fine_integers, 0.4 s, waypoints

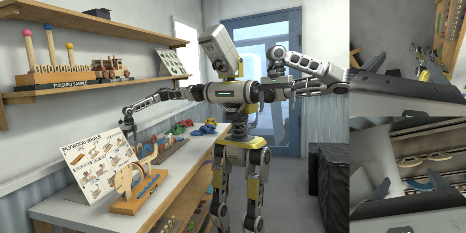R 335 -607 133, 0 0 -100, -92 -40 0, 98. L 249 328 390, 0 0 -100, 0 -100 0, 110. Base. Camera 1206 691 553, -70 -69 -18, -69 72 -9
33476,-60660,13260,26240,-17209,-16,9764,24860,32831,39021,31402,-7,4,11000,0,0,0

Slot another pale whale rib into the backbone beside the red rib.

33006,-62743,12261,25729,-17994,-107,9764,24856,32816,39033,31406,-6,0,11000,0,3,-3
